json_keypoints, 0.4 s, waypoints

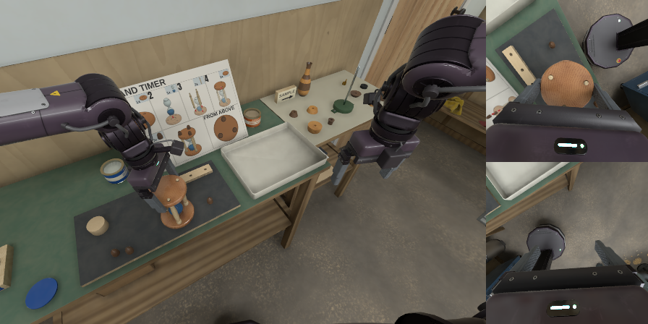R 398 -322 234, 0 0 -100, 0 -100 0, 110. L 490 133 141, -5 -17 -98, -97 24 0, 98. Base. Camera 133 -13 635, 65 -10 -75, -15 -99 0
{"right": {"points": [398.3, -322.5, 354.0, 397.9, -257.3, 234.2, 398.1, -387.3, 233.9]}, "left": {"points": [495.1, 153.6, 259.4, 432.2, 147.5, 141.4, 547.3, 119.4, 141.0]}, "base": [0.0, 0.0, 0.000]}

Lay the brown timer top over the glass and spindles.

{"right": {"points": [398.5, -322.7, 353.9, 398.1, -257.5, 233.9, 398.2, -387.5, 233.8]}, "left": {"points": [494.8, 153.6, 254.0, 426.3, 148.8, 136.1, 552.6, 118.0, 135.6]}, "base": [0.0, -0.1, 0.000]}
